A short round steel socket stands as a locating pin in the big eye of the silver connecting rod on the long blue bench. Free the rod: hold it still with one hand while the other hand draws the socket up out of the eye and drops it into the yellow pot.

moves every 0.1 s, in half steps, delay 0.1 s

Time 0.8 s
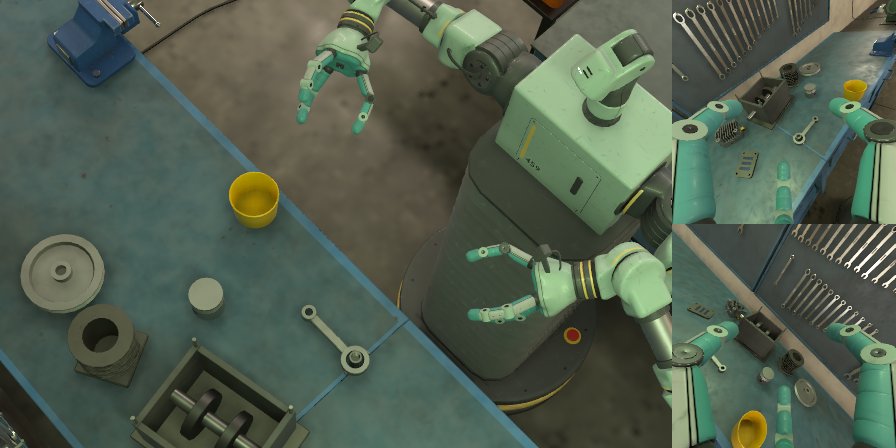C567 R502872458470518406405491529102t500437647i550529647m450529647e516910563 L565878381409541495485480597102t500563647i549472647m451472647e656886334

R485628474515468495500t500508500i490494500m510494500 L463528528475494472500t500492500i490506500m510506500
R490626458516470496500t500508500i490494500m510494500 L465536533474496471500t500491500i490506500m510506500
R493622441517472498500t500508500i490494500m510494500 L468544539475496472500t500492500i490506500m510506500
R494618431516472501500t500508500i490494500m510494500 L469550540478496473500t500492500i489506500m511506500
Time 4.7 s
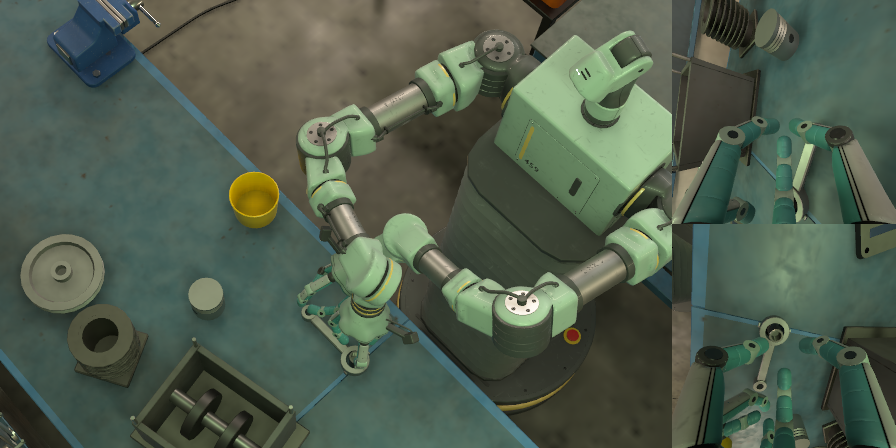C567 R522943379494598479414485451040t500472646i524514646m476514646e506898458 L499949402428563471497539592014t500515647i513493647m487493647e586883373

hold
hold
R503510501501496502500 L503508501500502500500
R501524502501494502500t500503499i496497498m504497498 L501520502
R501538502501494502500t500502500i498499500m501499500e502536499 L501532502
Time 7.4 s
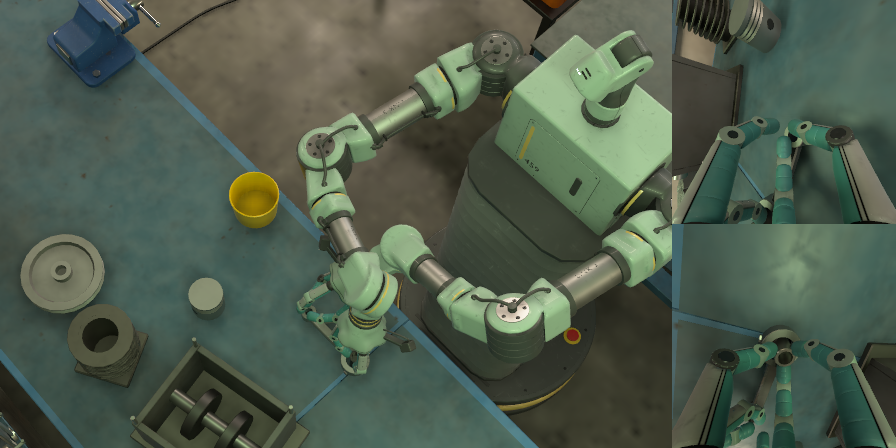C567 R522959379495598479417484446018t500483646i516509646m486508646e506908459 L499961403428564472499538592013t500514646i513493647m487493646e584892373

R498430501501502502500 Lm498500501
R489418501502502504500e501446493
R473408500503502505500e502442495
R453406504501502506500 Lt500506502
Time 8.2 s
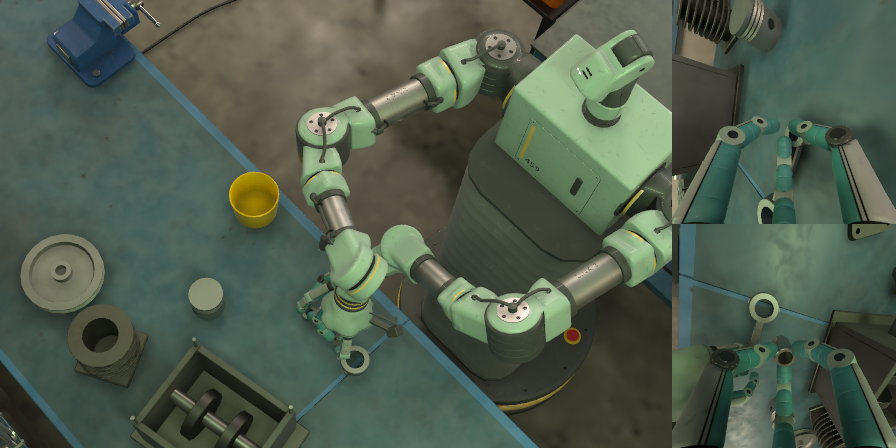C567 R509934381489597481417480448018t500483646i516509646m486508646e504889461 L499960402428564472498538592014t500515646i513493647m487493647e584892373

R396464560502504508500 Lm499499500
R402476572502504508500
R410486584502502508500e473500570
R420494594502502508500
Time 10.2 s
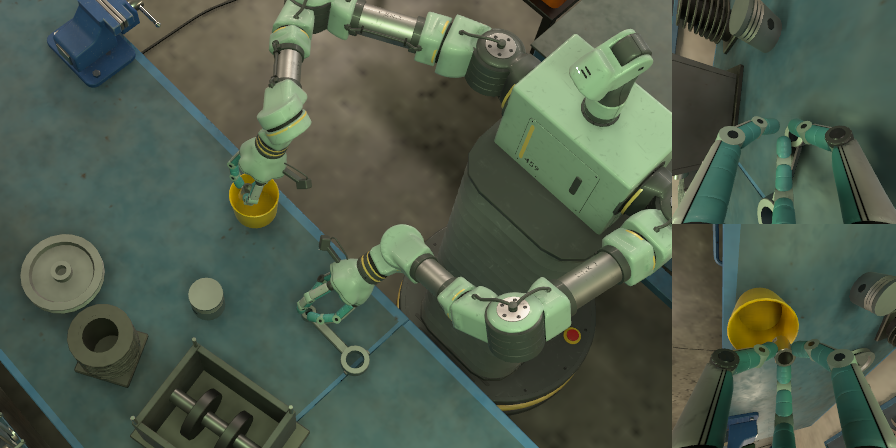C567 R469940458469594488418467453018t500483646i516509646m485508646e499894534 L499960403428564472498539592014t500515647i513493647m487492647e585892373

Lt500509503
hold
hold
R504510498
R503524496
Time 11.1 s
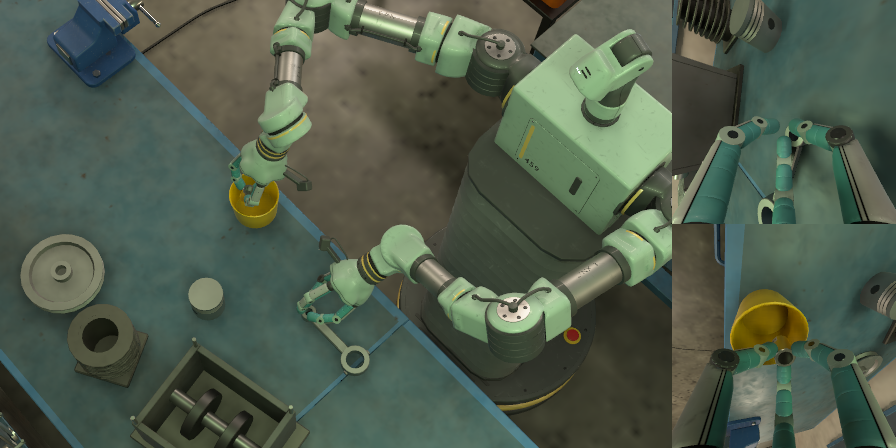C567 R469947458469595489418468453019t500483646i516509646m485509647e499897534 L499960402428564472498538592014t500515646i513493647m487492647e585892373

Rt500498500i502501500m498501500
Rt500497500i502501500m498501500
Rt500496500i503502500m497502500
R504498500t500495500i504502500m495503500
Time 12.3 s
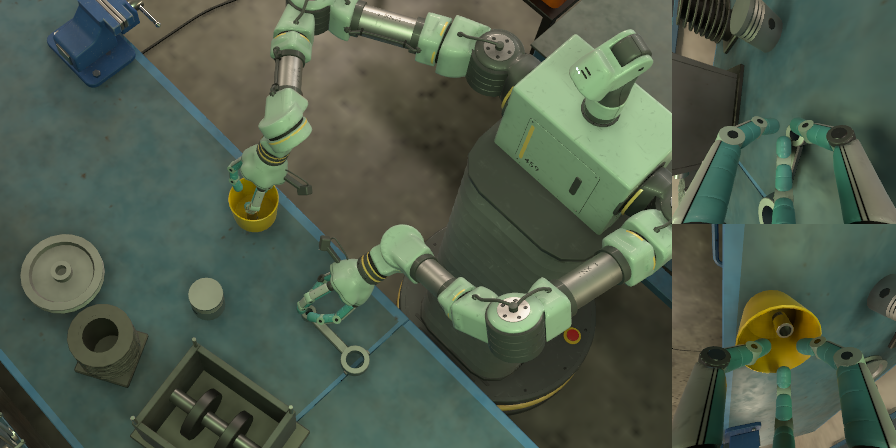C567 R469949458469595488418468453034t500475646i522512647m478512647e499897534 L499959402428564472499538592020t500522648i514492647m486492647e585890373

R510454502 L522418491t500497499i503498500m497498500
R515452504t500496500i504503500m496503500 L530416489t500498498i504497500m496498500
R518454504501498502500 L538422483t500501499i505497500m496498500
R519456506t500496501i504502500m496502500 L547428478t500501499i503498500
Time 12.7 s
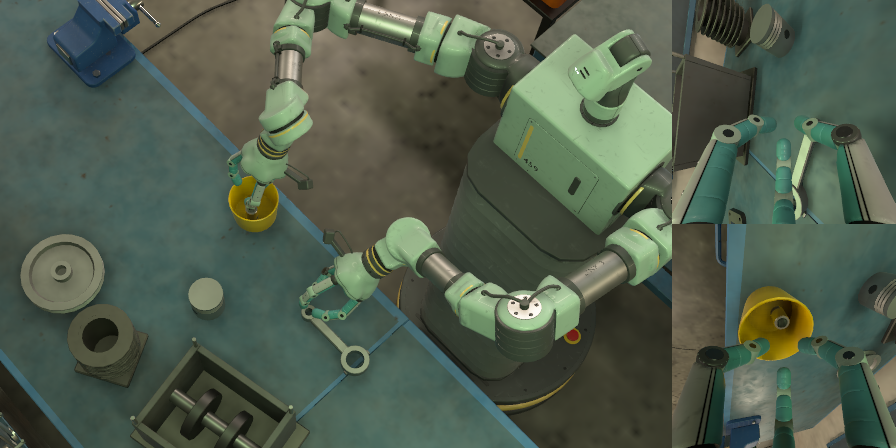C567 R470942459469594488418468453041t500471646i525514647m476514647e499894535 L502947401428564472499539592026t500522647i518490647m482490647e589880370

R522458509t500495501i504502500m496502500 L556436474t500505500i505497500m495497500
R527460509500500500500t500496500i504502500m496502500 L563444470t500503500i503498500m496498500
R532464511t500494500i505503500m495503500 L569454467t500507500i506496500m493496500
R535470511t500497500i503502500m497502500 L572464466t500503500i503498500m497498500
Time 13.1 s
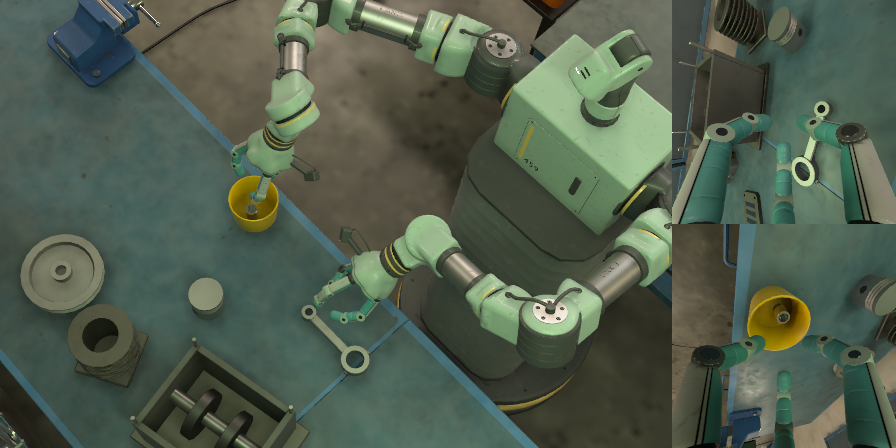C567 R473936460469594488418467453051t500466647i529517647m471517647e500891536 L510937397428564472499538592036t500526647i522487647m478487647e597871363

R538476512t500494500i506503500m494503500 L570474467t500508500i508496500m492496500
R536482513 L565480469m494497500
R530486510 L553488476
R522490507 L540492482
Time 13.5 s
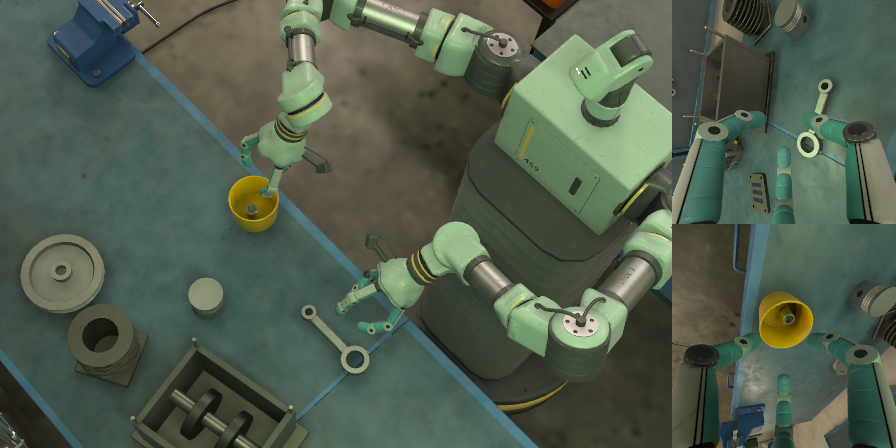C567 R479932462469594488418467452064t500460647i535520647m465520647e501890538 L521933391428564472499538592052t500534647i530483647m470483647e606868357

R513494504
hold
hold
hold
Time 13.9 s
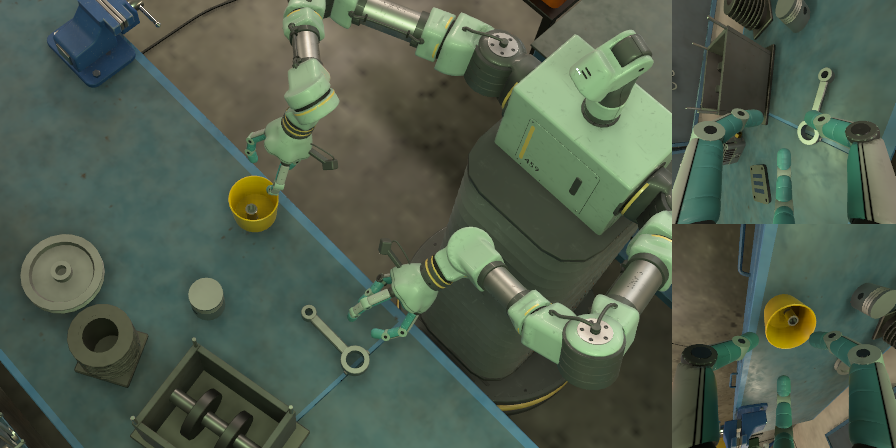C567 R481932463469594488418467453065t500459647i536520647m465520647e501890538 L525932390428564472499538592055t500535647i531483647m469482647e608867356

hold
hold
hold
hold
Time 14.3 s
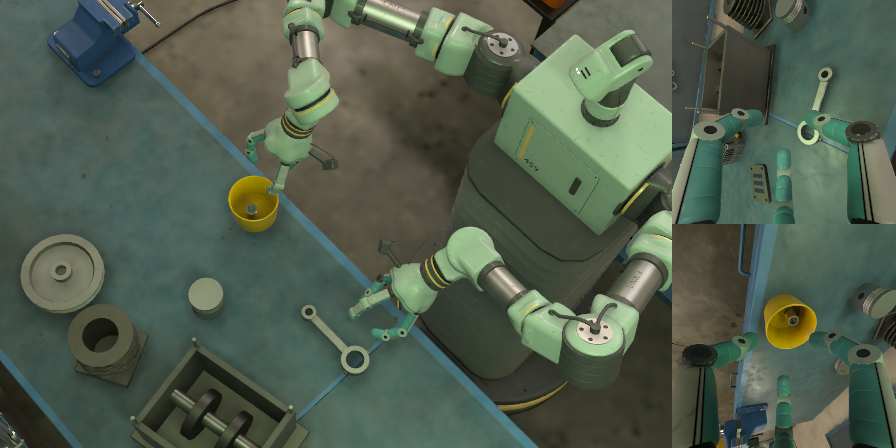C567 R481932463469594488418467453065t500459647i536520647m465520647e501890538 L525932390428564472499538592055t500535647i531483647m469482647e608867356

hold
hold
hold
hold
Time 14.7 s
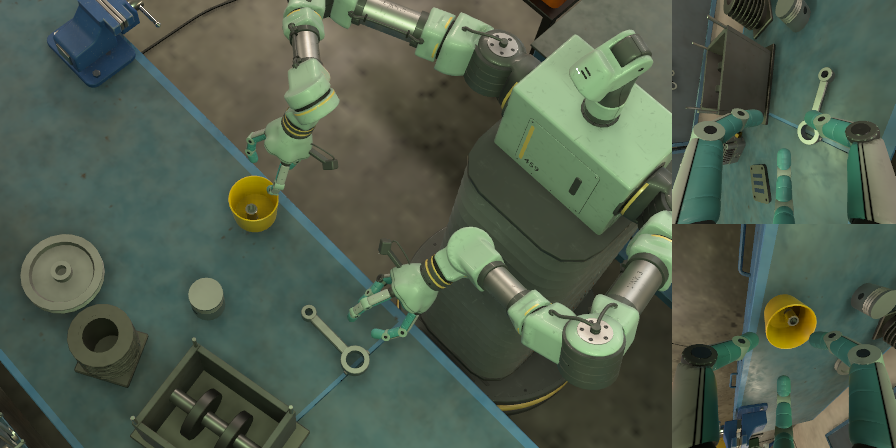C567 R481932463469594488418467453065t500459647i536520647m465520647e501890538 L525932390428564472499538592055t500535647i531483647m469482647e608867356

done
